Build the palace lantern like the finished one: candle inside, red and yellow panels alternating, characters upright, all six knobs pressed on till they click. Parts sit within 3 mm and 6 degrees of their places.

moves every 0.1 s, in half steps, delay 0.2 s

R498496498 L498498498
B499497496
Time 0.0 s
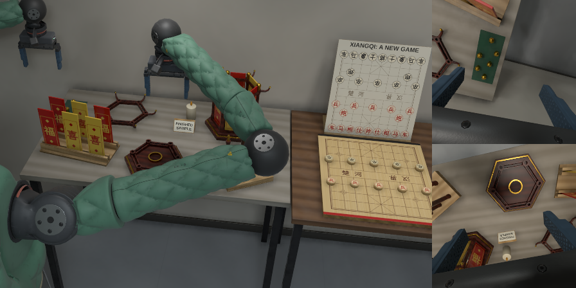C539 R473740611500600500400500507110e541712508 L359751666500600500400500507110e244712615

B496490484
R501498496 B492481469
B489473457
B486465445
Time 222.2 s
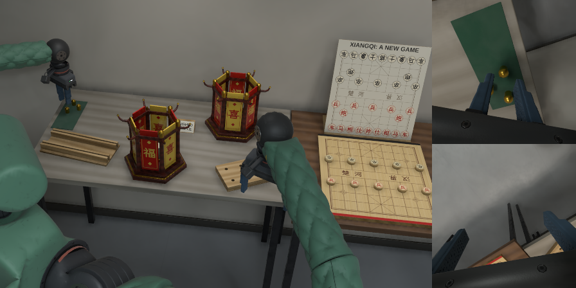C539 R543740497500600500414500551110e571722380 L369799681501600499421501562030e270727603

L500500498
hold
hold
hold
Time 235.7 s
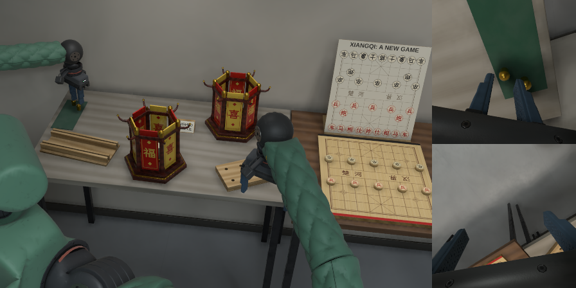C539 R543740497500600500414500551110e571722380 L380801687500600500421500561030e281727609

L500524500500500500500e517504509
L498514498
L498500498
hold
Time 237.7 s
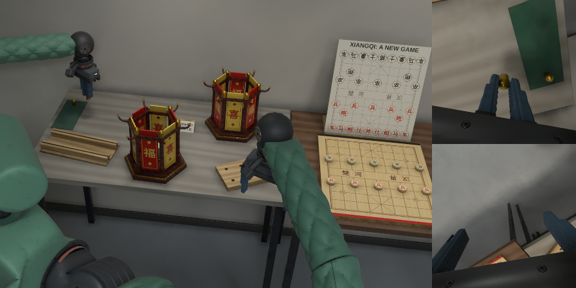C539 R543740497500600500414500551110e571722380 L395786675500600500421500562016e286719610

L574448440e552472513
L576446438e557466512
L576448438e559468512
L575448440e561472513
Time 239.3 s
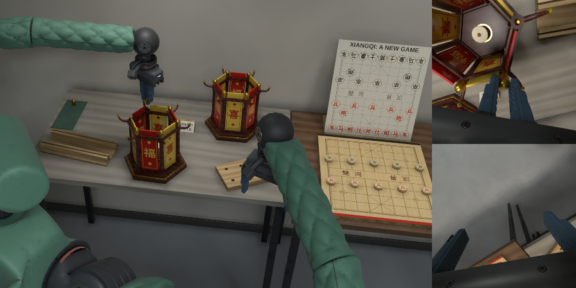C539 R544740497500600500414500551110e571722380 L455758628499600500421500562016e329696614

hold
hold
hold
hold
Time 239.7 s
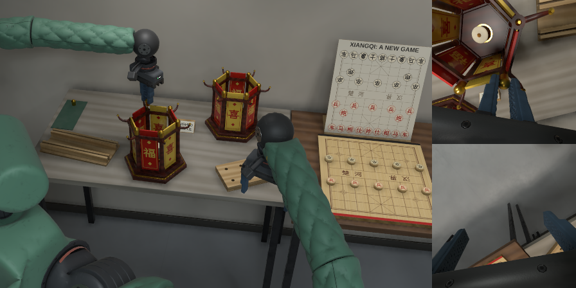C539 R544740497500600500414500551110e571722380 L455758628500600500421500562016e329695614

hold
L494498499
hold
L494498499
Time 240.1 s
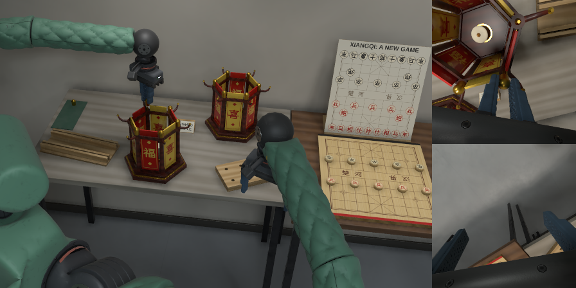C539 R544740497500600500414500551110e571722380 L455758628500600500421500562016e329695614

hold
hold
hold
L498502498
L498508498
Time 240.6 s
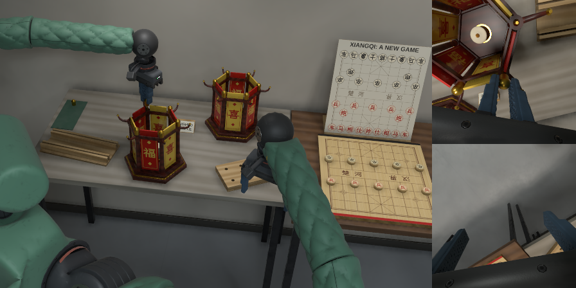C539 R544740497500600500414500551110e571722380 L454758628500600500421500562016e328695614

L496512499
L496510499
L496506499
hold
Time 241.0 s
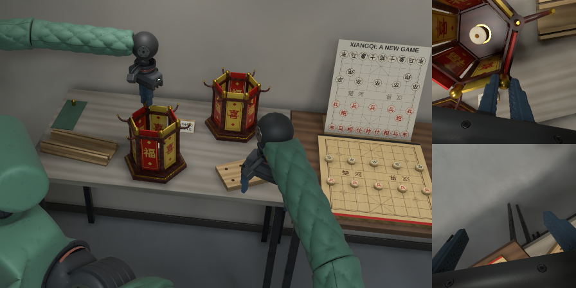C539 R544740497500600500414500551110e571722380 L454761628499600500421500562016e328696615

hold
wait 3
L500498498
hold
hold
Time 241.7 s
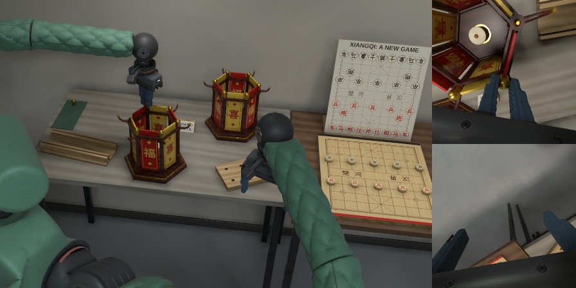C539 R544740497500600500414500551110e571722380 L454761628500600500421500562016e328697615

hold
L496496499500500500510
L496496499500500500508
hold
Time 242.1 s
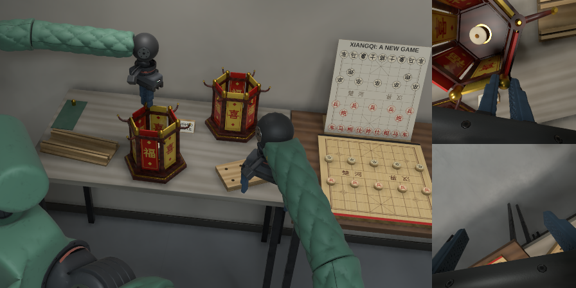C539 R544740497500600500414500551110e571722380 L454761628499600500421500562016e328697615

hold
L496492499
L493484503
L493482505500500498476
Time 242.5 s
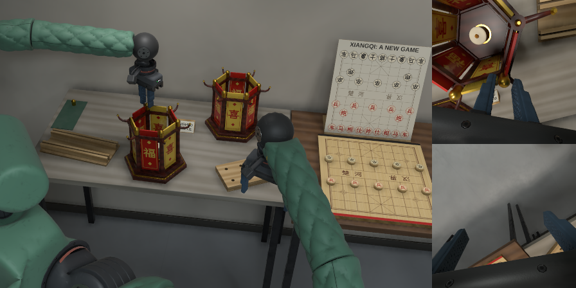C539 R544740497500600500414500551110e571722380 L454761628499600500421500562024e328697615

L494488501
hold
hold
L498504500
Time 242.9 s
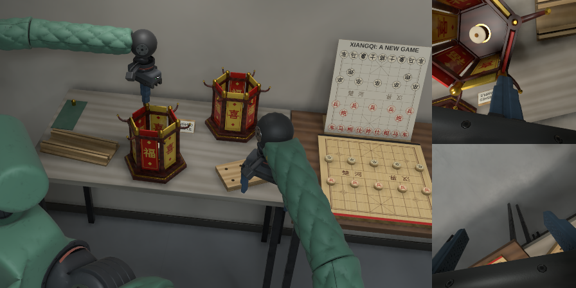C539 R544740497500600500414500551110e571722380 L453759629500600500421500562000e327696615

L498514500
L498522500
L496528499e513510506
L496534499
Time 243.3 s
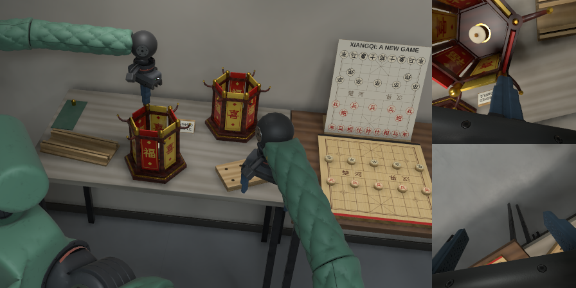C539 R544740497500600500414500551110e571722380 L454760629500600500421500562000e327697615

L496532501500500502500
hold
hold
hold
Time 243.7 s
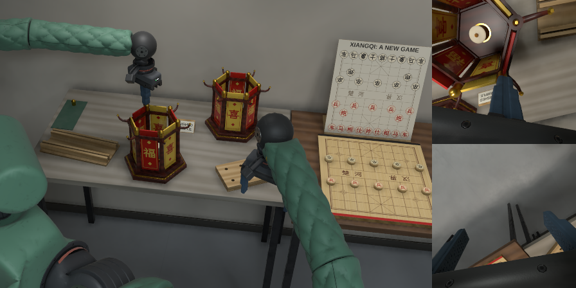C539 R543740496500600500414500551110e571722380 L454760629501600501421500562000e327697615

hold
L496512499
L491492503
L475468516
L452450532500500500530e471492493
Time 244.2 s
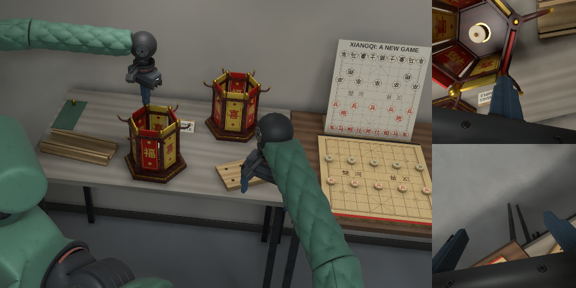C539 R544740497500600500414500551110e571722380 L454760629500600500421500562000e328697615

L431472547e456504494
L421510555e451524502
L418534563e449536503
L420538565e451536502
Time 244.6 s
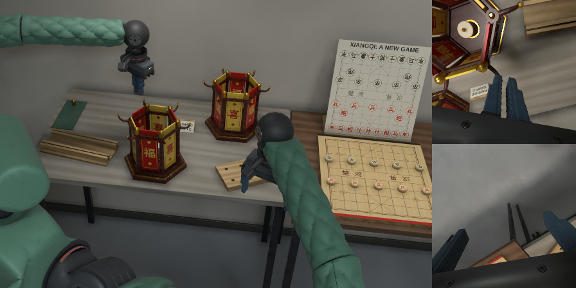C539 R544740497500600500414500551110e571722380 L445754636500600500421500562019e319696613

L422538561e457538503
L423536559e455536500
L420536561e458534499
L420536561e462532497
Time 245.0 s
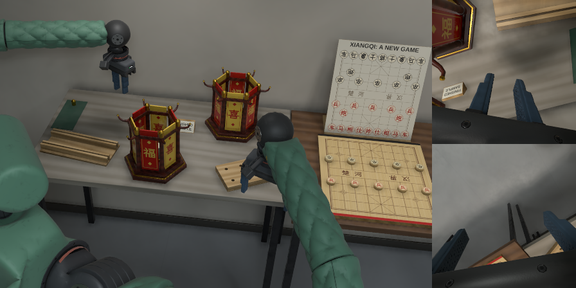C539 R544740497500600500414500551110e571722380 L428763650500600499421500562030e306704613

L422538561e466532498
L422538561e468534498
L422538561e470532497
L423538559e476530498
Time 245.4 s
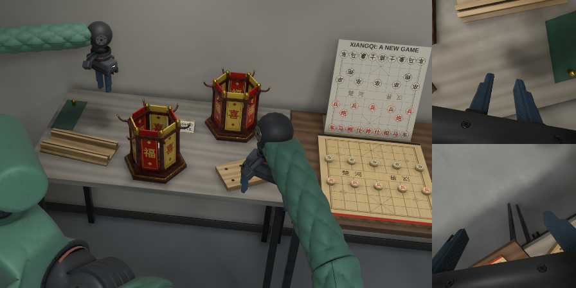C539 R544740497500600500414500551110e571722380 L410771664500600500421500562030e295711611

L420536561e478530498
L423536559e480530499
L425538560e486526500
L427544558e490524500
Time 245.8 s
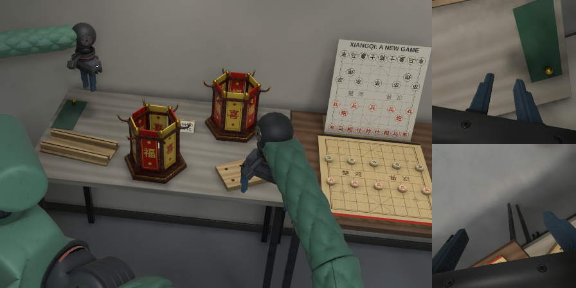C539 R543740497500600500414500551110e571722380 L393780678500600499421500562030e286717610

L432556551e491532503
L446564541e499530506
L465560524
L486542510
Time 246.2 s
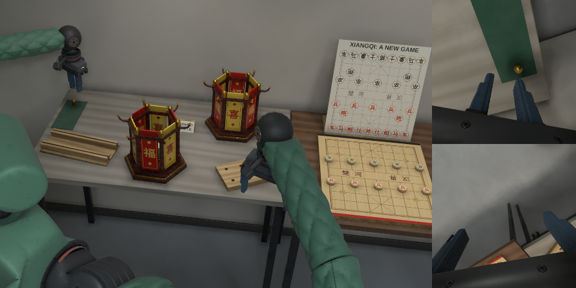C539 R543740497500600500414500551110e571722380 L378791691500600499421500562030e281723608

L498522500
L500506498
hold
hold
